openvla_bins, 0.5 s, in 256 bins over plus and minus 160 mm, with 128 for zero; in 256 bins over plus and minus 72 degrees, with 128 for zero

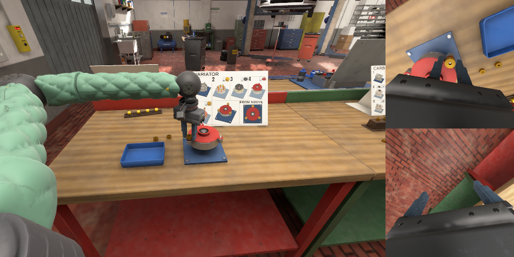R 788 158 268, 0 85 53, -86 -27 43, 110. L -13 28 688, 1 84 54, -87 -26 43, 31. Head 31 32. Camera 504, 0 -84 -54

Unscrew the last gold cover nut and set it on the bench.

128 128 128 128 128 128 255 127 129 128 128 168 153 1 128 128
